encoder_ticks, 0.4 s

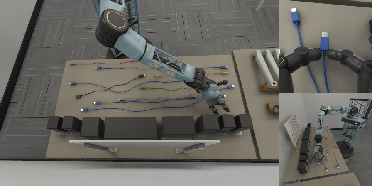R joints 34 86 58 84 -71 17 70, 916 153 40, 43 52 -74, 82 -56 8, 9, tips 0 -19 159, 30 93 177, 0 13 161, -30 102 173. Torso joints 570. Base. Camera 992 -383 976, -36 14 -92, 53 85 -7
2440,3023,2712,3009,1237,2241,2849,9,0,-19,159,30,93,177,0,13,161,-30,102,173,570,0,0,2048

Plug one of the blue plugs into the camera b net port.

2382,2942,2595,3032,1210,2138,3030,0,0,-1,148,30,94,176,0,-13,143,-30,95,176,570,0,0,2048
